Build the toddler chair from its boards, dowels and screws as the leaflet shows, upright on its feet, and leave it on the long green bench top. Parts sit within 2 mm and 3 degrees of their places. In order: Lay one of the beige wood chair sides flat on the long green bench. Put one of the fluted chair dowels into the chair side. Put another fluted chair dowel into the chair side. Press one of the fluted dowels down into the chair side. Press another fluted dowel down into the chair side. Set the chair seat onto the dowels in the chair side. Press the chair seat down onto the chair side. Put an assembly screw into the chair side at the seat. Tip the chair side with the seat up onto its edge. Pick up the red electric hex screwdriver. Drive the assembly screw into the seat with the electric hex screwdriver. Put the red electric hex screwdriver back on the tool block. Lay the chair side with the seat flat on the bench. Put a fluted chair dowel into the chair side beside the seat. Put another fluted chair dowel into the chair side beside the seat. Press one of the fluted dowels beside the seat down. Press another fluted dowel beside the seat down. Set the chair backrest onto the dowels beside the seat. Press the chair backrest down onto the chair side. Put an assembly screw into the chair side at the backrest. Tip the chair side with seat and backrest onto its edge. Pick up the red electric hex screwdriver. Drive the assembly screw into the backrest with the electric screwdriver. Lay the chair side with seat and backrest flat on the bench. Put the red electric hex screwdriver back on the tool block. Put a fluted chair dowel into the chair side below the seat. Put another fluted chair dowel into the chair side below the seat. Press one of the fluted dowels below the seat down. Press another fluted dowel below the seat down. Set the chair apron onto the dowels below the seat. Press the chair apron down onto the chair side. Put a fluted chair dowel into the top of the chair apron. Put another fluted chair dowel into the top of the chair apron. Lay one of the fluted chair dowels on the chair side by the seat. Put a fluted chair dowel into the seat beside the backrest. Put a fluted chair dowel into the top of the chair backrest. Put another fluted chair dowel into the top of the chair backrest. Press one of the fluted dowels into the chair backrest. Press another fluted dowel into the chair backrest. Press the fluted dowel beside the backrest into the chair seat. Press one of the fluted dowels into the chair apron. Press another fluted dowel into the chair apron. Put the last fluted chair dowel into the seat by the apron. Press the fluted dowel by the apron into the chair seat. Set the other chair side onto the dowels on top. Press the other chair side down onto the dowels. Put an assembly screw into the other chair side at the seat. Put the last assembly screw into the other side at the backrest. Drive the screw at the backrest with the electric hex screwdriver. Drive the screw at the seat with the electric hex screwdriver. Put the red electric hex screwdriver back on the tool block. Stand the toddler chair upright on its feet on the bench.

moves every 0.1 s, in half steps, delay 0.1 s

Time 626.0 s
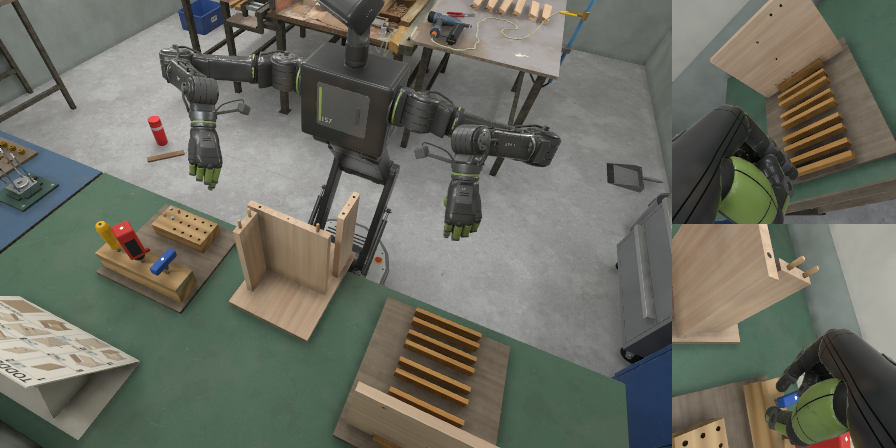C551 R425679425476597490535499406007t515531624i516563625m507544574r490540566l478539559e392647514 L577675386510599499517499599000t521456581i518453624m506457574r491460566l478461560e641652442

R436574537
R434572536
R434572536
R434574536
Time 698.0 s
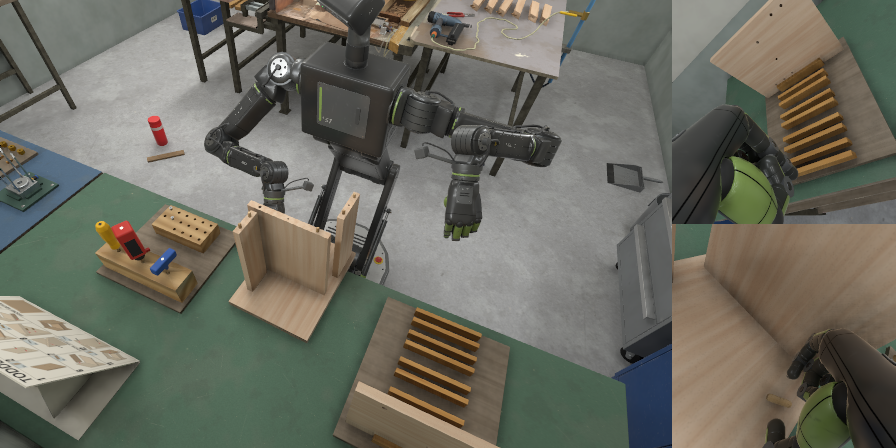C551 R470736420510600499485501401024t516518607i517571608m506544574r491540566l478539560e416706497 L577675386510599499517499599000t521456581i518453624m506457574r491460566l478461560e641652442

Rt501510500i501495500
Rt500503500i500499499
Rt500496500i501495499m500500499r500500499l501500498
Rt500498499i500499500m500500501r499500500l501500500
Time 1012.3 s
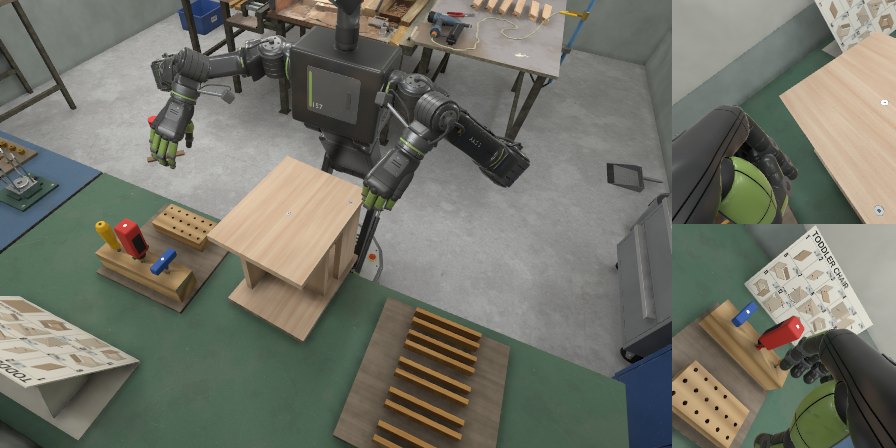C551 R408666441482598507469502405068t515505624i521588626m504588625r487588621l473590609e385653515 L526648385483598513560500580000t521456580i518452625m507456574r490460567l478461559e608645416

R509494542496494488500
R500498515
hold
R502498501500500500500
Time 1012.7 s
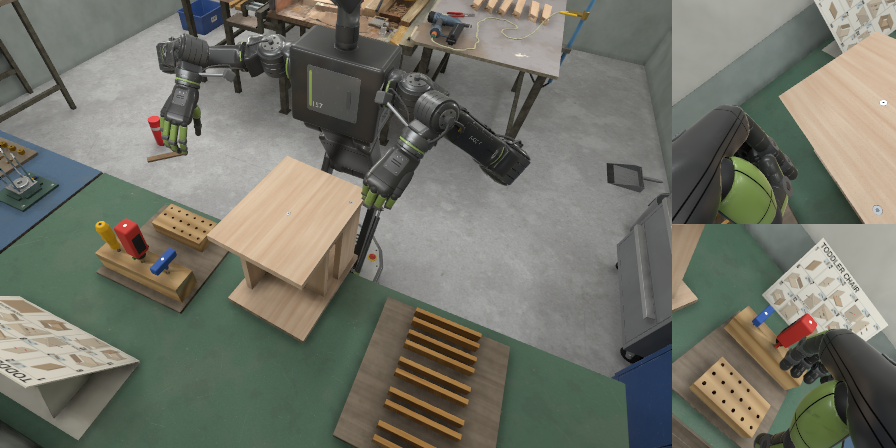C551 R412665451492600502475500403068t515505624i521588626m504588625r487588621l473590609e384650530 L526647385483598513560500580000t521456580i518452625m507456574r490460567l478461559e609644416

hold
hold
hold
hold
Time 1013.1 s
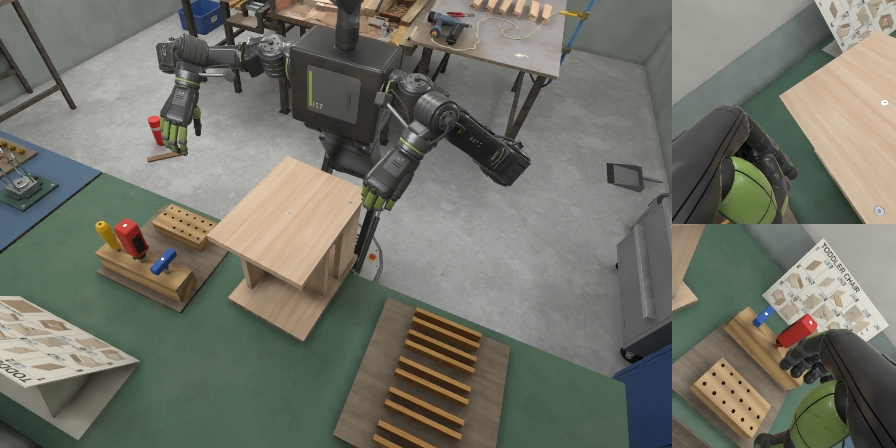C551 R412665451492600503475500403068t515505624i521588626m504588625r487588621l473590609e384650531 L526648385483598513560500580000t521456580i518452625m507456574r490460567l478461559e609644416

L504498501
hold
hold
hold
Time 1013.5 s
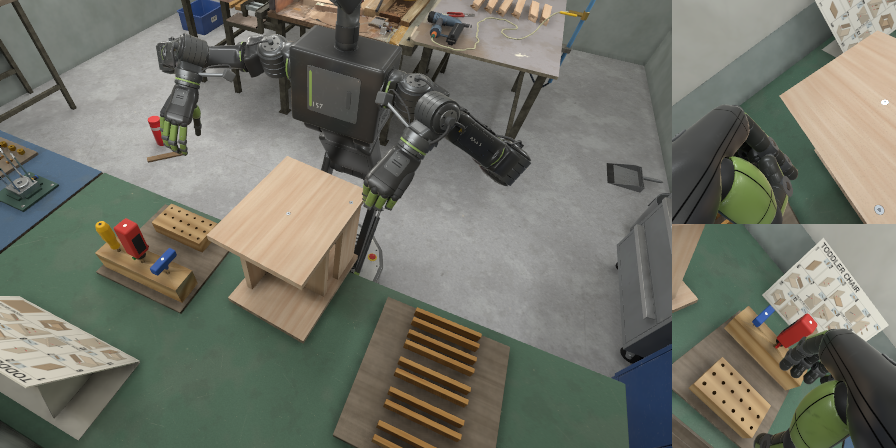C551 R412665451492600503475500403068t515505624i521588626m504588625r487588621l473590609e384650530 L526648385483598513560500580000t521456580i518452625m507456574r490460567l478461559e609644416

Lt500500502i499497501m500500501
Lt499502518i499483504m499500512r500501504l500501501
Lt497519538i500462504m498490532r499499524l501503514
Lt496542540i502453500m498461546r498472550l499490539
Lt496551523i505466497m498441535r498445549l495456546
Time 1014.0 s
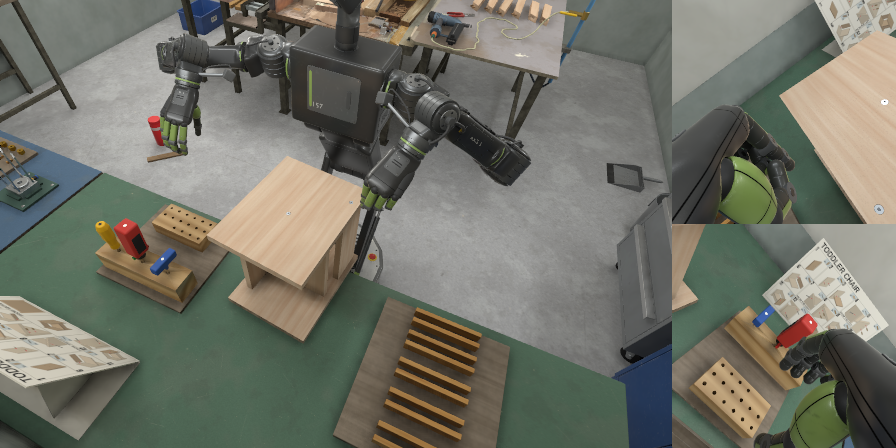C551 R412665451492600503475500403068t515505624i521588626m504588625r487588621l473590609e384650530 L526648385483598513560500580000t519459601i516433629m506456590r490462575l478463564e609644416

Lt498535505i504478495m500457516r499437526l493435525
Lt499518497m500476501r500465505l496451504
Lm500490499r500483498l499475493
Lm500493500
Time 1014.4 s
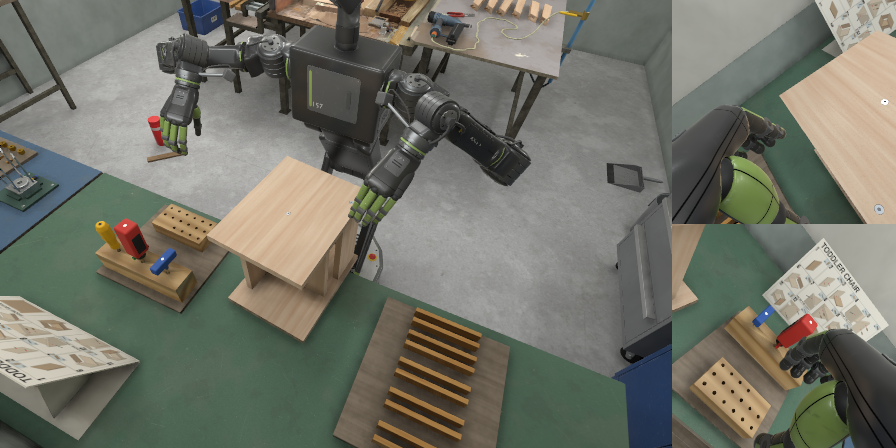C551 R412665451492600503475500403068t515505624i521588626m504588625r487588621l473590609e384650530 L526648385483598513560500580094t516509624i521400626m504400625r488400623l472405606e609644416

Ll500495498
Lr500498499 B500497504
B499487515
B498473531
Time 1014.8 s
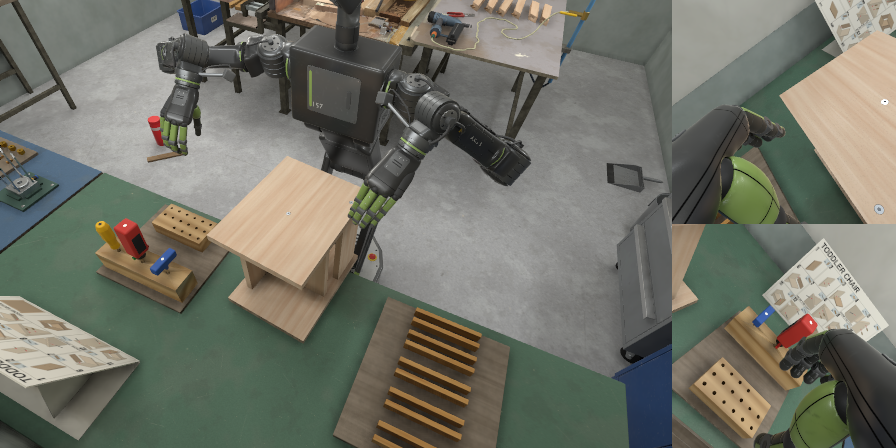C551 R412665450492600503475500403068t515505624i521588626m504588625r487588621l473590609e383650530 L526648385483598513560500580096t515512623i521399626m504393625r488394622l472396603e609644417

R491500507 B498460545
B498454552
B498454551
B498462543
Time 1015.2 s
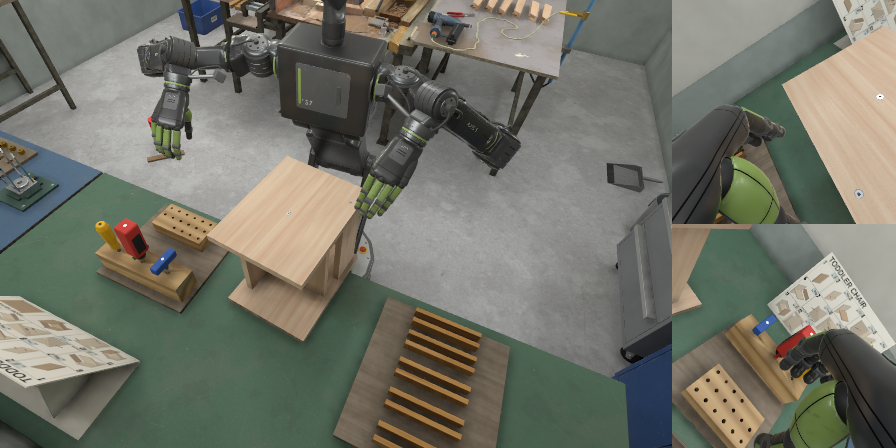C551 R406665445491600502487500401068t515505624i521588626m504588625r487588621l473590609e369650522 L528647394482598510549500587096t515512623i521399626m504393625r488393621l472397603e606644435

B499475528
B500490512
hold
hold
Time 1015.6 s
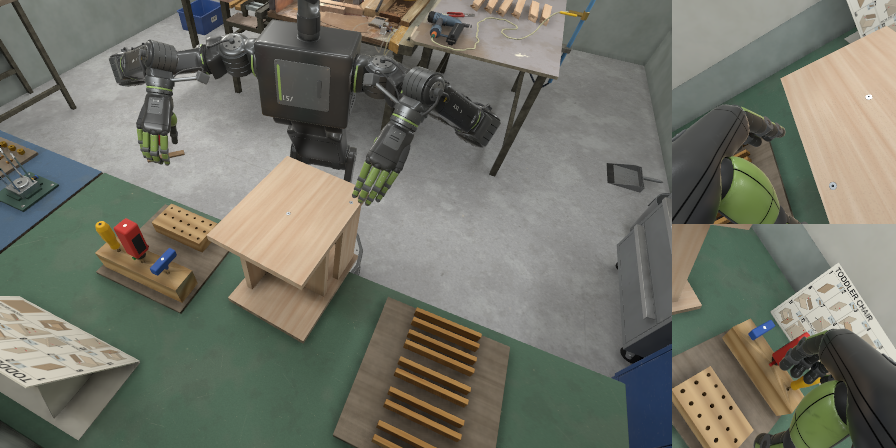C551 R401666441492600501496500400068t515505624i521588626m504588625r487588621l473590609e358650511 L527647401481598509541500591096t515512623i521399626m504393625r488393621l472397603e603645449

hold
hold
hold
hold
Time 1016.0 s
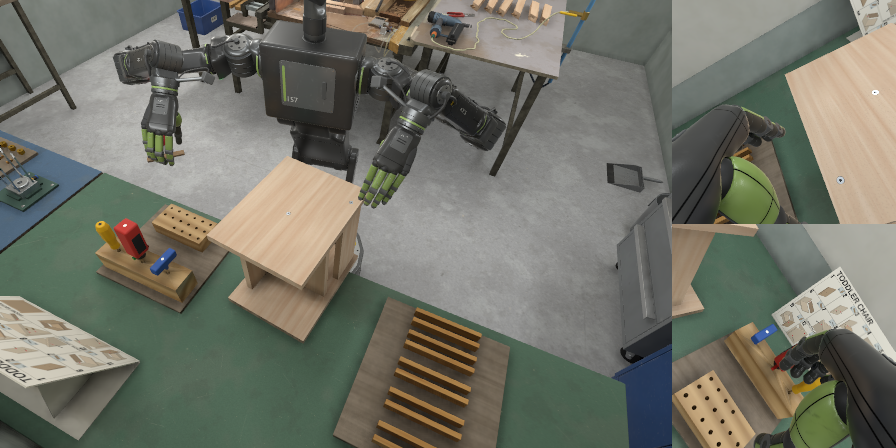C551 R403665440491600501496500400068t515505624i521588626m504588625r487588621l473590609e359650512 L529648400481598509542500591096t515512623i521399626m504393625r488393621l472397603e603644449

hold
hold
hold
hold
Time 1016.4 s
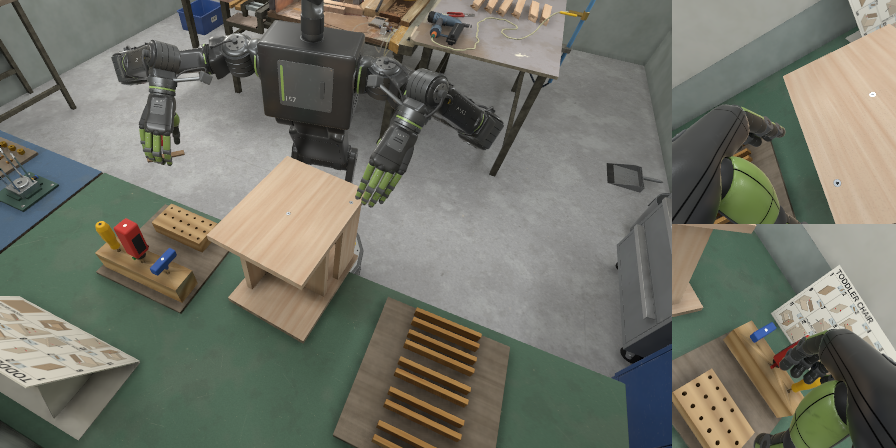C551 R402665440491600501496500400068t515505624i521588626m504588625r487588621l473590609e358650513 L528648400481598509542500591096t515512623i521398626m504393625r488393621l472397603e602644449

hold
hold
hold
hold
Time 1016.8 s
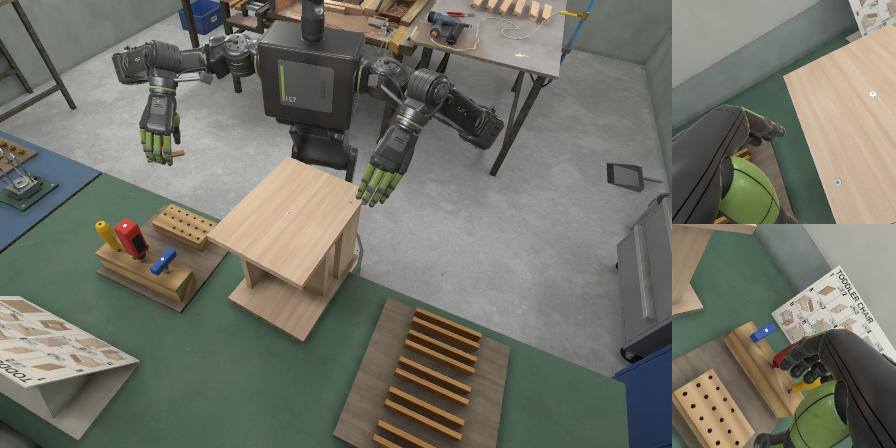C551 R402665440491600501496500400068t515505624i521588626m504588625r487588621l473590609e358650512 L528648400481598509542500591096t515512623i521398626m504393625r488393621l472397603e602644449

hold
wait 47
Le495504496
Le489520489
Le480534481
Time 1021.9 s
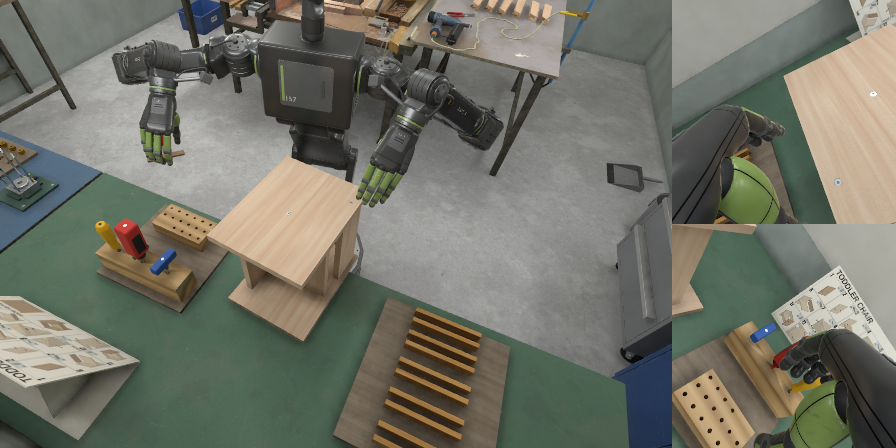C551 R402665440491600501496500400068t515505624i521588626m504588625r487588621l473590609e358650513 L528647400481598509541500591096t515512623i521397625m504393625r488393621l472397603e602645448

Le471540475
L499498502e470538477
Le465538475
Le461538474
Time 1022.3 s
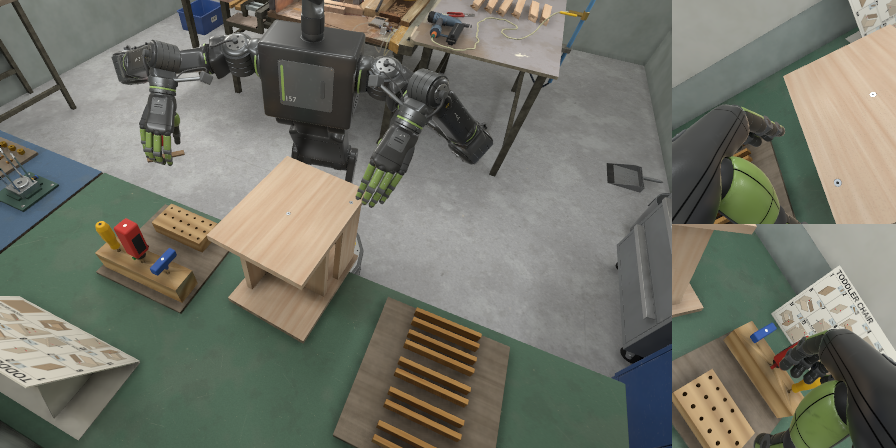C551 R402665440491600501496500400068t515505624i521588626m504588625r487588621l473590609e358650513 L528647400481598509541500591096t515512623i521397625m504393625r488393621l472397603e597652444

L500500504t500498501i500499500m500501500r500502500l500501501e458536475
L509514504493502506500t500482502i500510500m500512500r500512500l500510505
L525536503481506514500m500512500r500512500
L536548506475508518500i500511500m500512500r500512500l500509504
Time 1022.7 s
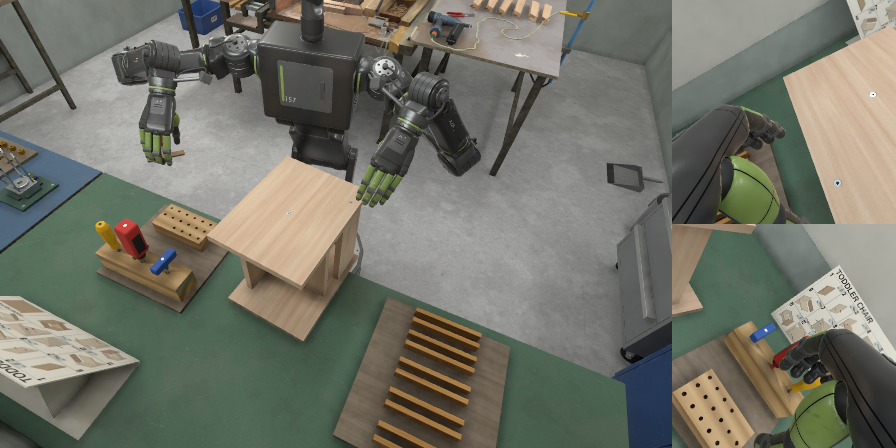C551 R402665440492600501496500400068t515505624i521588626m504588625r487588621l473590609e358650512 L529650400477597505542505590084t515502625i521404626m504401625r488401622l472403606e592661441

L538548507475508520500t500490500i500511500m500512500r500512500l500511502e566548598
L534546507475508518500t500488500i500511500m500512500r500512500l500511501e550550596
L529546507475508518500t500489500i500510500m500512500r500512500l500512500e513578581
L528552505477508519500t500497500i500504500m500511500r500506500l500505500e485600574
